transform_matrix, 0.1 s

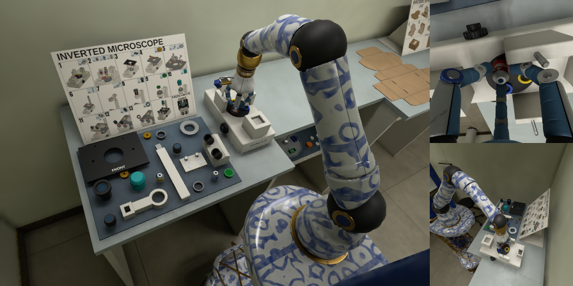R 563 -28 99, 0 0 -100, 79 -62 0, 30, tips 0 -23 147, 20 11 147, -20 11 146. Base. Camera 14 436 754, 50 -37 -78, -44 -89 14
matrix: 0.618 0.786 -0.004 0.563 0.786 -0.618 0.000 -0.028 -0.002 -0.003 -1.000 0.099; gripper: 0.030; thumb: 0.000 -0.023 0.147; index: 0.020 0.011 0.147; middle: -0.020 0.011 0.146
base: 0.000 0.000 0.000

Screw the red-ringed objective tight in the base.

matrix: 0.620 0.785 -0.004 0.563 0.785 -0.620 0.000 -0.028 -0.002 -0.003 -1.000 0.099; gripper: 0.027; thumb: 0.000 -0.019 0.147; index: 0.018 0.010 0.147; middle: -0.018 0.010 0.146
